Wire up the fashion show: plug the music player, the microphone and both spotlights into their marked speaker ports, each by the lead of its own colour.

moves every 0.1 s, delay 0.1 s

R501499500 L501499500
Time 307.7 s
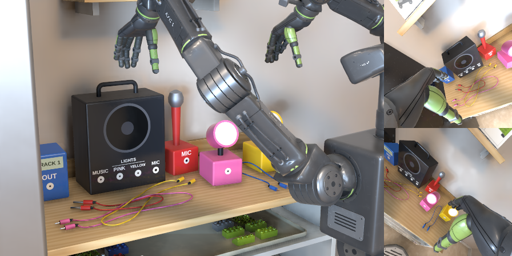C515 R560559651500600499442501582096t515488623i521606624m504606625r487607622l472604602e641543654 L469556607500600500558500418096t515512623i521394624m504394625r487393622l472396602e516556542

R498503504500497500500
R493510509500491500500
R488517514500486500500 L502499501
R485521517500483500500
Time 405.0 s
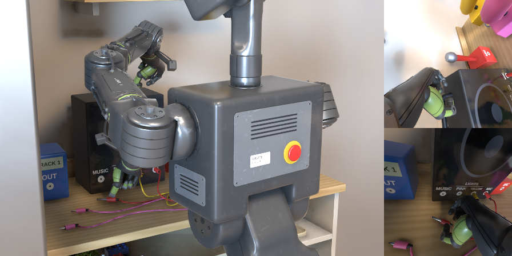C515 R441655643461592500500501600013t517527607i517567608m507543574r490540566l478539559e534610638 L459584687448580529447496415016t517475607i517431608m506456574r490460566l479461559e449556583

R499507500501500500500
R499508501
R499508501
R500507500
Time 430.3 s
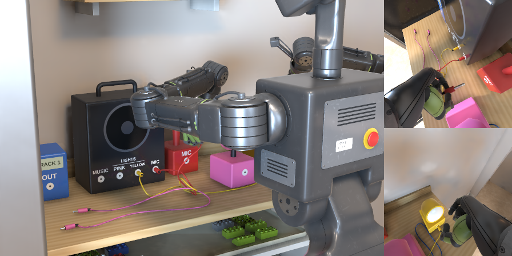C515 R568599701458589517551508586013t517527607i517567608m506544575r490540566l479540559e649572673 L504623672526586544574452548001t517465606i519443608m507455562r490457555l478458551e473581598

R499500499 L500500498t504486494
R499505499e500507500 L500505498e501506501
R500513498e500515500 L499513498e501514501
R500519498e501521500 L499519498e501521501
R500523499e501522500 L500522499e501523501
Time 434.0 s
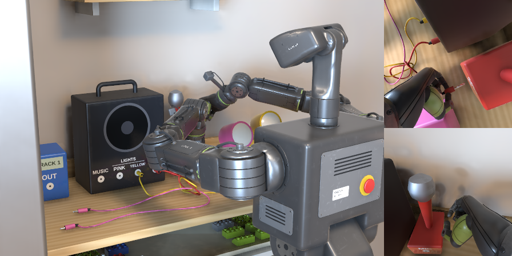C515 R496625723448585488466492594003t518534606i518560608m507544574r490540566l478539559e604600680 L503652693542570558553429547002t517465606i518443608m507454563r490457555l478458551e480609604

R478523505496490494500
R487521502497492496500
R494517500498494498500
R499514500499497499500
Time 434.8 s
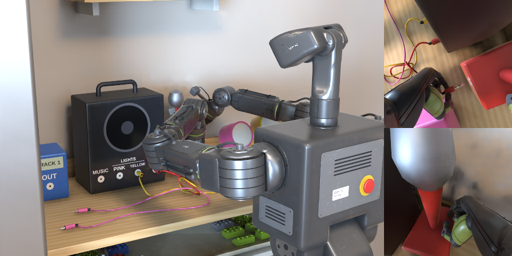C515 R488641725458587475451502587003t518534606i518560608m507544574r490540566l478539559e585606675 L502651693542570558553429547002t517465606i518443608m507454563r490457555l478458551e480609603

R501505498
R501505498
Rt499499501
Ri500501501
R501505499
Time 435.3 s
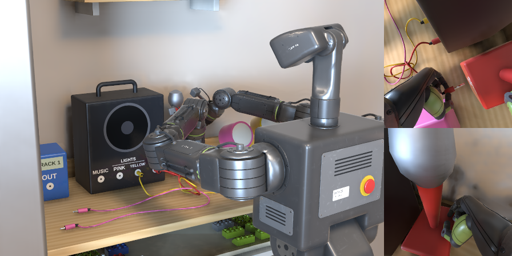C515 R487641725458587475451501587003t518534606i518560607m507544574r490540566l478539559e585607675 L503651693542570558553429547002t517465606i518443608m507454563r490457555l478458551e480609604

hold
hold
Rt498499501
Ri499502502
hold
Rt498498501
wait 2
Ri499503502
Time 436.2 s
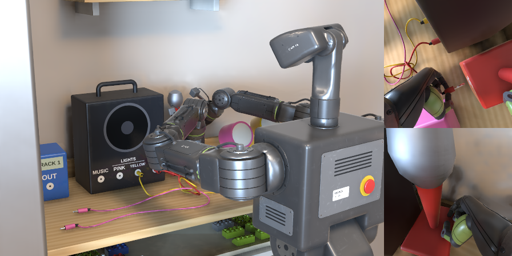C515 R487641724458587475451501587004t518533606i518559607m507544574r490540566l478539559e585607675 L502651693542570558553429547002t517465606i518443608m507454563r490457555l478458551e480609604

Rt497499501
L498498500502501502500
L495497500504502503500
Rt497499502i499504503 L494497501504502502500
L496499503
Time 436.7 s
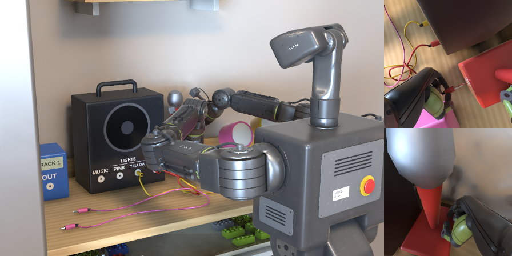C515 R487641724458587475451501587003t518533606i518559607m507544574r490540566l478539559e585607675 L501651693541569560556429543002t517465606i518443608m507454563r490457555l478458551e479609603

L498499504
Rt497499501 L498499504
L498499504
Ri499504501 L498499503
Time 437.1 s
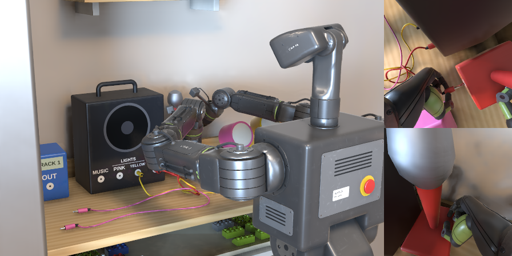C515 R487641724458587475451501587003t518533607i518560608m507544574r490540566l478539559e585607675 L499651694541568560556429542002t517465606i518443608m507454563r490457555l478458551e479609603

L499499502
hold
hold
hold
Ri499503501
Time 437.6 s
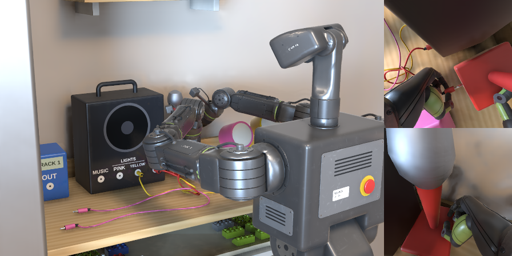C515 R487641724458587475451501587004t518534607i518561608m507544574r490540566l478539559e585607675 L499651695541568560556429542002t517465606i518443608m507454563r490457555l478458551e480609604

hold
Rt496498500 L501500500
hold
Ri499502502
Rt499502500i500498500
Rt501506498i501494498m500500497r500500497l501500498
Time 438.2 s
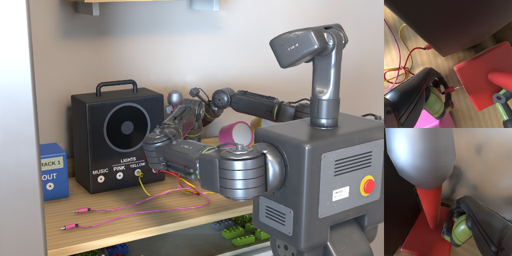C515 R487641724458587475451501587004t517533606i518561608m507544574r490540566l478539559e585607675 L499651695541568560556429542002t517465606i518443608m507454563r490457555l478458551e480609604

R503506501t501508496i501493496m500500498r500500498 L500499500
R503508500t500504498i501496498 L498499503
R502509499t499497501i499503501m500500501r500500501l500500501 L497498505499500500500
R502511499t499492503i499507503m500500502r500500502l500500502 L496498506
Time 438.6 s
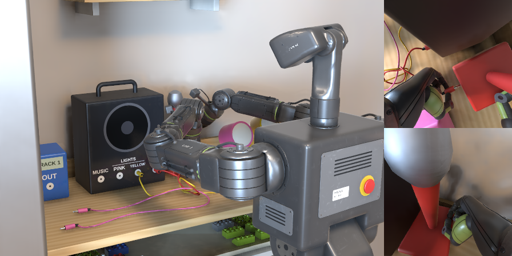C515 R487642725458587475451501587000t519539603i519556604m507544572r490540564l479539558e585607675 L499651696541569560556429542002t516465606i518443608m507454563r490457555l478458551e481609604

R502513499t498491504i498508504 L495498507t503483490i504518488
Rt498490505i498508505 L494498509t504480488i505520486
R503514500t498490505i498508505 L494499510500499500500t504478486i505522484e511492508
Rt498489505i498509505 L495498510499498499500t505475484i506524481e513490508
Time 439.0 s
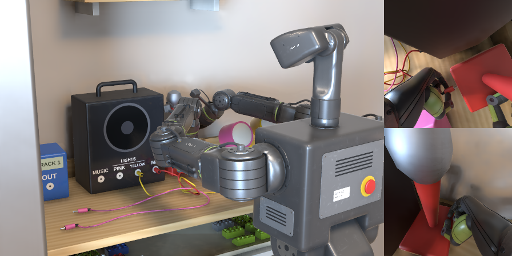C515 R487642724457587476451500587001t519536603i519559605m507544574r490540566l479539560e585607675 L497651698541569559556429543001t516464605i518443608m507454563r490457555l478458551e484608606

R504515499t497489505i498509505 L495496510498497499500t506474482i507526479e517490509
R504515499t497490504i498508505 L494497511498497498500t506473481i507528477e520490511
R504516499t498497502i499499502r500500499 L493496511498497498500
R504516499t499507498i501490497m500500497r500500497l500500498 L492496512498496499500
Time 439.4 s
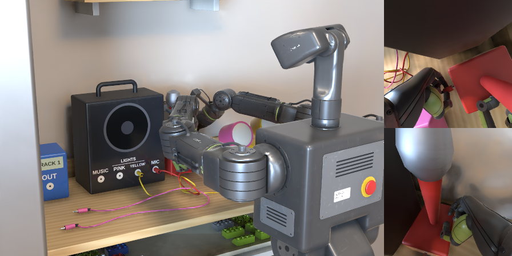C515 R487641724457587476451499587009t519530605i518566607m507544574r490540566l479539560e585608675 L496650700541570558552429549000t514461603i518440609m507454563r490457555l478458551e490604609

R504517499t500517492i503480490 L493497510498496499500
R504516498t501520489i504478487m500500497r500500497l501500497 L495497508499498499500t509478485i508532475
R504513500t499513495i500489495m500500497r500500497 Le532491509
R503511500t495489505i496510506m500500503r500500502l500500502 L498496502t508481488e522493505
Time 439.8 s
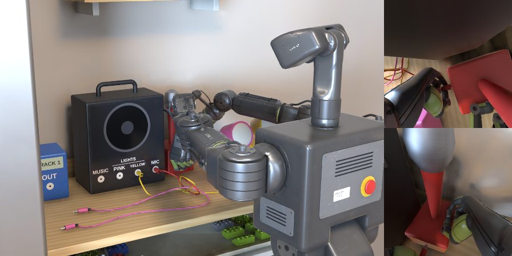C515 R488643723457587475451500587000t521540601i521553602m507544570r490540563l479539557e587608676 L494650704540571558548430553000t514456600i518439610m507454562r490457555l478458551e501601614

Rt494486507i496512507r500500502l500500502 Le513495503
Rt493484507r500500502 L497496499500499501500
Rt494484507i497511506r500500502l500500501
Rt493485506i496511505
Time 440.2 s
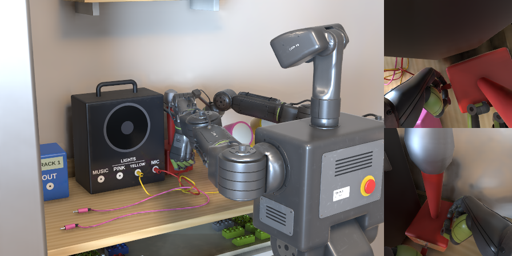C515 R487642723457587476451500587001t520535604i519558605m507544574r490540564l479539558e587608676 L494650704540571558548430553000t515456600i518440610m507454562r490457555l478458551e507600616

Rt493486505i496511505 L498496500t507482489i508531472
R504516499t492487505i496510505 L498496499e488501498
R504518499t492487505i496509505 L500496497501500501500
R504521499t492488504i496509505 L501497494t506481489i508529472
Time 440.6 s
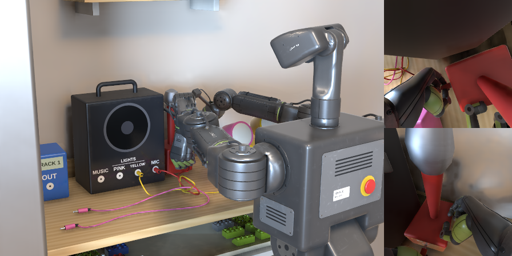C515 R488642723457587476451500587007t519531605i518562606m507544574r490540566l478539559e587608676 L494650704540571557548430553000t516455600i518444611m506453562r490457555l478458551e505600615

R504523499 L502498493
R506523499t491490503i496510505 L502497497
R508523499t491492501 L500496501498497499500
Rt491494500 L498495502498496499500
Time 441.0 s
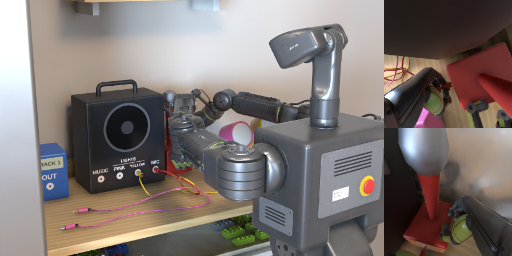C515 R487642723456587476451499587009t519529605i518563607m507544574r490540566l478539559e587608676 L495650702541571557548430552000t517454600i518445611m506453562r490457555l478458551e496602612

R508524499
R506524498
L497498499500498501500
Ri497506505
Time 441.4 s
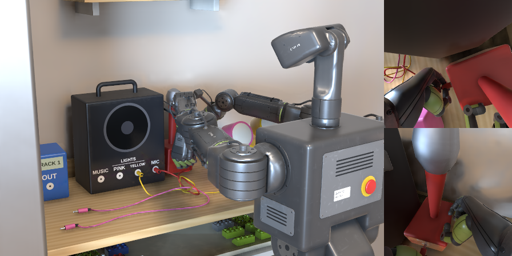C515 R488641723456587476451499587012t517528604i517566607m507544574r490540566l478539559e588608677 L495650703541571557547430554000t516454600i518445611m506453562r490457555l478458551e503600615

hold
Rt494495502
Ri497505506
Rt495495502 L499497498
L501497495
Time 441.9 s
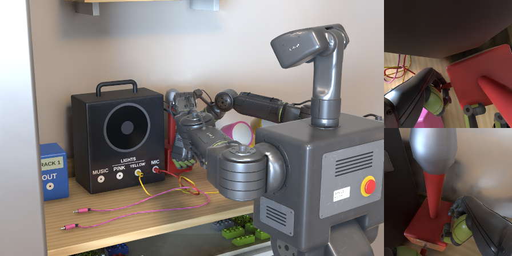C515 R488641723456587477451498587012t517528604i517565607m507544574r490540566l478539559e588608677 L495650703540572557547430554000t516454600i518445611m506453562r490457555l478458551e502601614

Ri497505506 L502497493500499501500
R505524497 L503498492
L502497495499498499500t505481488i508529470m500502501
R507524496 L497496500498496499500
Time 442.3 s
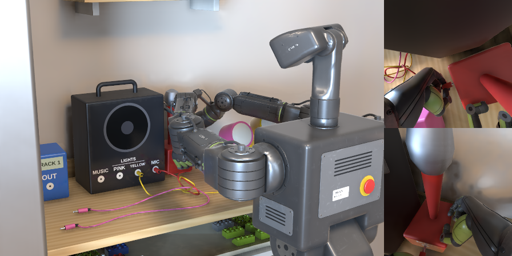C515 R488641723456587477451498587012t517526604i518564608m507544574r490540566l478539559e589608677 L496650701540572557547430554000t517454600i518445611m507453562r490457555l478458551e495602612

Rt496496501 L496495502498495499500
R507525497i497504505 L496495502499496500500
hold
Rt498496502i498502505
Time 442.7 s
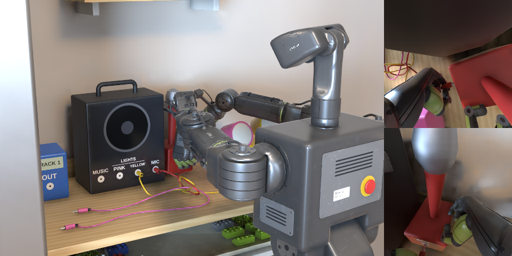C515 R488641723456587477451498587013t516527604i517566608m507544574r490540566l478539559e589608677 L496649702540572556544431557000t516454600i518445611m506453562r490457555l478458551e504600615

hold
Rt499495502i498501504 L495497499
hold
Rt500495502i498500504
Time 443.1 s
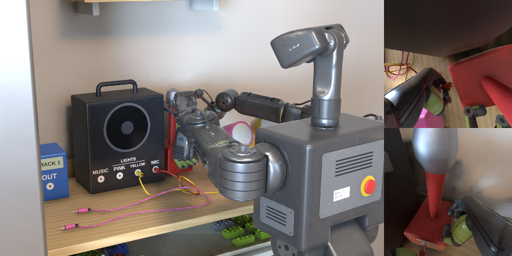C515 R488641723456587477451498587013t516527604i517566608m507544574r490540566l478539559e589608677 L496650702540572556543431558000t516454600i518445611m506453562r490457555l478458551e505600615

hold
Rt501495502i498499504
hold
Lt505485491i507526474m500501501r500500501l501501501
Rt501496502i498499504 L495496499t502501502i503509488m500503505r500502504
Rt502496502i498498504 L495496498500499502500t499520507i499486496m500505508r500502507l501503505
L494496498t499527508i498478496m500504509r500502508l501502508
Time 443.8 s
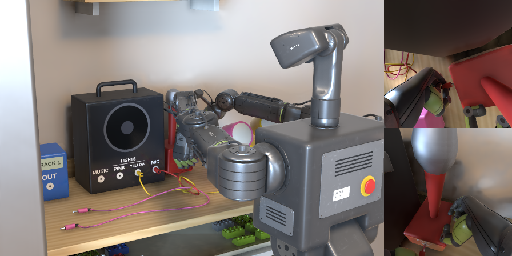C515 R488641723456587477450498587014t517526604i517565608m507544574r490540566l478539559e589608677 L496650702540572556543431558000t516454600i518445612m506454562r490457557l478459551e504600615

L495497498499499502500t498525505i498479495m500500510e508497502
L497499497498499502500t499514502i499487496m500498507r500501503e512497503
Ri499498503 L500501497498500502500t500505499i500497499m500499503r500500502e509499502
L499501497498500502500i500502501e506500501
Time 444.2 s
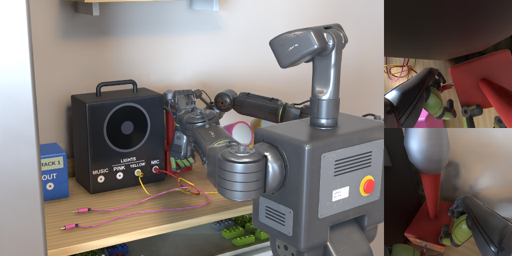C515 R487641722456587477450497587016t518524605i517565608m507544574r490540566l478539559e589608677 L494649701538574556544433559029t515482608i516420607m506457574r490460565l479461559e506599615

Ri499497503 L498500497498500502500t501500499
L497500497499500502500
L498501497499501502500i500501500
Ri498496503 L499500497e495501499
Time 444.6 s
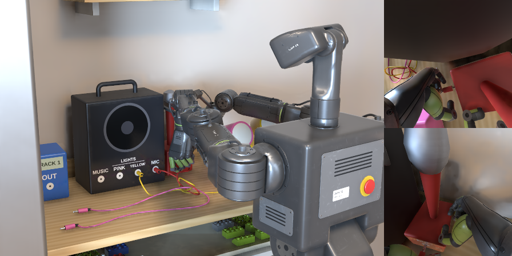C515 R488641722455587477450497587016t519523605i518565608m507544574r490540566l478539559e589608677 L493649700536576554546435560029t516483607i516422608m506457575r490459566l479461559e508598616

L500498498499500501500e495500499
L501495498e494499499
R508522498 L502492498e494496498
R508519497 L502489498
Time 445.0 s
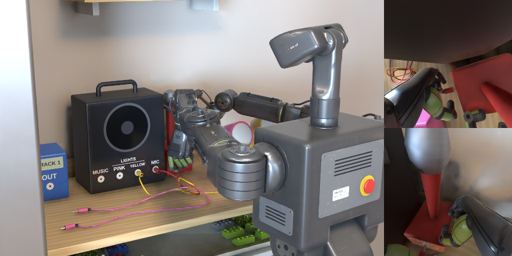C515 R488641722455587477450497587016t519523605i518565608m507544574r490540566l478539559e589608677 L492648699535577553548437561029t516483607i516422608m506457575r490459566l479461559e505598615

R508514497i499495502 L503486497
R507510497t499502501 L505485496
R506505497t499507501i499495501 L506484494
R505499498t499507500 L509484492
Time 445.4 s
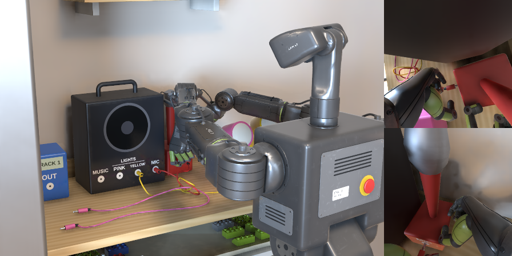C515 R488641722457587476450499587016t518523606i518563609m507544574r490540566l478539559e590608677 L493643699535578553548437561029t516483607i516422608m506457575r490459566l479461559e501596614

R505493498t500506500 L511485490
R504486499i499499500 L512487489
R504481500i499502498 L511490490e491494496
R505482501i500503498 L508494491
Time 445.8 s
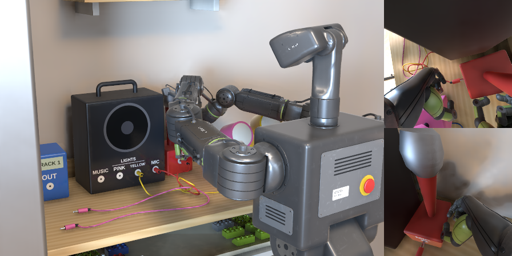C515 R490638722458587475451501587007t518530607i518560610m507544574r490540566l478539559e590606677 L498637696535578553548437561029t516483607i516422608m506457575r490459566l479461559e493594611

R504487500 L504496494
R501493499 L501498497
hold
hold
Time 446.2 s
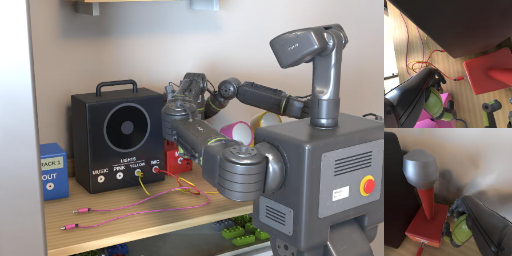C515 R492633723458587475451502587007t518531607i518563608m507544574r490540566l478539559e591604677 L500635694535577553548437561029t516483607i516422608m506457575r490459566l479461559e491592609

hold
hold
hold
L500499497
hold
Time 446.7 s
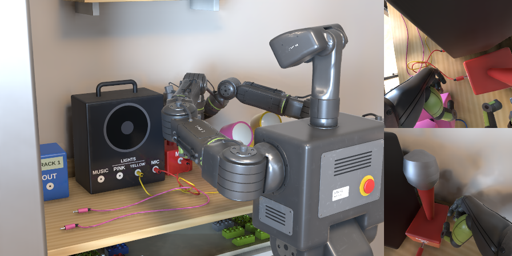C515 R491633723458587475451502587007t518531607i518563608m507544574r490540566l478539559e591604677 L500635694535577553548437561029t516483607i516422608m506457575r490459566l479461559e491592609

hold
hold
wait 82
R500497499 L499497497
R500492501500499501500 L495490495501499502500
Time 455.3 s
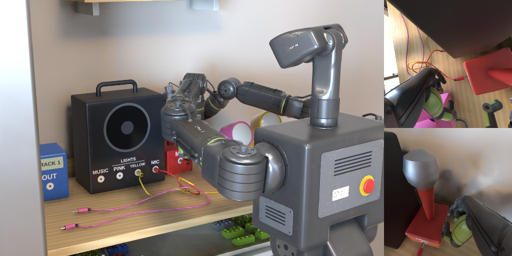C515 R491633723458587475451502587007t518531607i518563608m507544574r490540566l478539559e591604677 L500635694535578553548437561029t516483607i516422608m506457575r490459566l479461559e490592609

R499486502500498502500 L491481492501499504500e495484495
R498482503499498503500 L487471489502499506500e492477492
R498481503499498504500 L483464488502498508500
R499484503499498504500 L482462487502497509500
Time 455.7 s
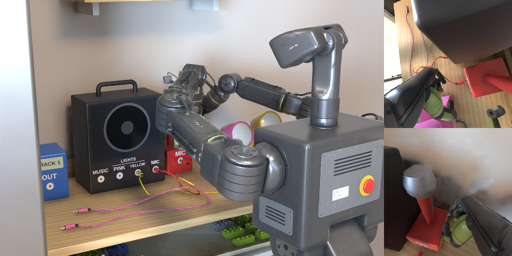C515 R491628725456586473449501586007t518531607i518563608m507544574r490540566l478539559e589602677 L495626691528579555551439561029t516483607i516422608m506457575r490459566l479461559e487586606

R499488502 L482462487503497510500
R500493500500499501500 L484466488503498509500
R500497498 L487471490502498507500
L490478492501498505500
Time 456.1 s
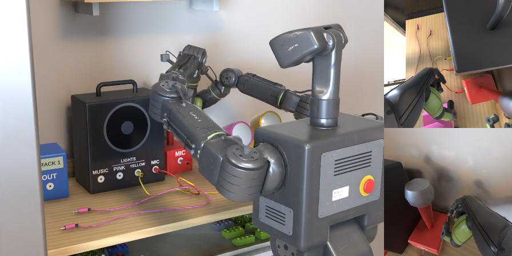C515 R490624726454584471447500585007t518531607i518563608m507544574r490540566l478539559e587600676 L487611686515580558557445561029t516483607i516422608m506457575r490459566l479461559e484578602

R500499499 L493484494501499503500
L496491496
hold
hold
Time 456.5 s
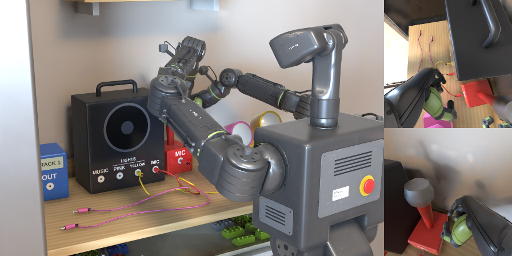C515 R490624726454584471447500585007t518531607i518563608m507544574r490540566l478539559e587600676 L485606684511580559558446561029t516483607i516422608m506457575r490459566l479461559e484574600

hold
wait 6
B499494500
B498483500
B498470500
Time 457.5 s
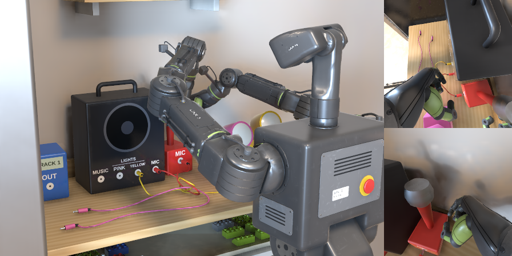C515 R490624726454584471447500585007t518531607i518563608m507544574r490540566l478539559e588600677 L485606685512579560558446561029t516483607i516422608m506457575r490459566l479461559e484574600

L506498502 B497459500
B496451499
B495446499
B495444500
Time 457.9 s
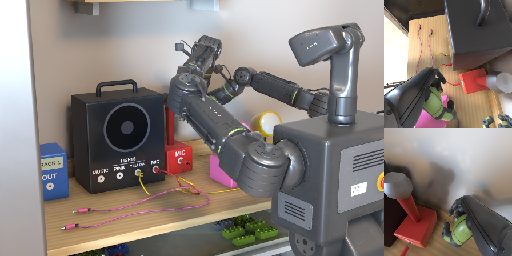C515 R505624735454584471447500585007t518531607i518563608m507544574r490540566l478539559e602600685 L500606693512580559558446561029t516483607i516422608m506457575r490459566l479461559e499574609

B495446500
B496452500
B496461500
B497471500
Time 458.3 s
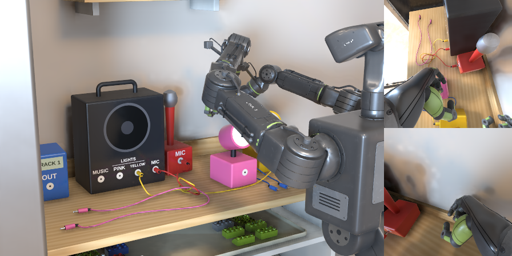C515 R526624747454584471447500585007t518531607i518563608m507544574r490540566l478539559e622600697 L521605706511580559558446561029t516483607i516422608m506457575r490459566l479461559e519574620

B498483500
hold
hold
hold
